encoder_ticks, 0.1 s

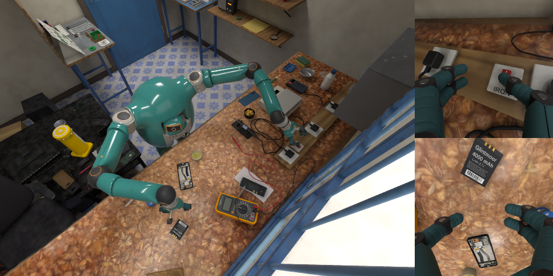R joints 99 66 -73 84 -79 95 -11, 529 -266 93, 0 1 -100, -62 -78 0, 60, tips 0 -39 138, 12 38 139, -12 38 139. L joints 101 78 -100 84 -121 59 -32, 644 503 68, 55 46 -69, 35 -88 -32, 47, tips 0 31 145, 12 -33 147, -12 -33 147. Torso joints 471. Base. Camera 803 -259 1054, -43 31 -85, 62 78 -4
3174,2798,1218,3006,1145,3124,1925,60,0,-39,138,12,38,139,-12,38,139,3203,2932,905,3003,667,2718,1681,47,0,31,145,12,-33,147,-12,-33,147,471,0,0,2048

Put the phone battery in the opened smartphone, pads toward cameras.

3176,2781,1210,2944,1138,3128,1977,60,0,-39,138,12,38,139,-12,39,139,3201,2928,902,2997,668,2720,1678,54,0,37,146,12,-33,147,-12,-34,147,471,0,0,2048
